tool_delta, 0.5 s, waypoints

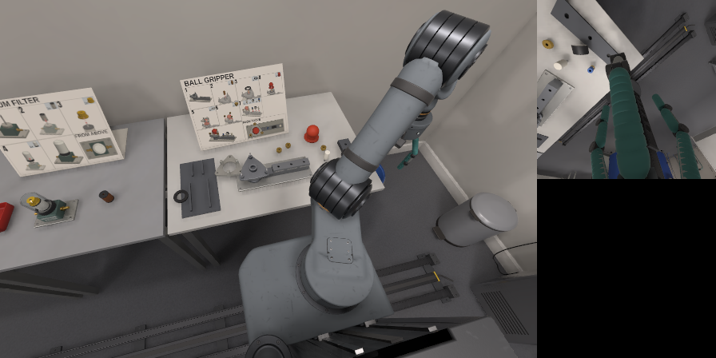R 406 657 495, 0 100 0, 98 1 19, 111. Camera 843, 0 85 52, 100 0 0

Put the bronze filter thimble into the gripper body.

R517505608499500510438
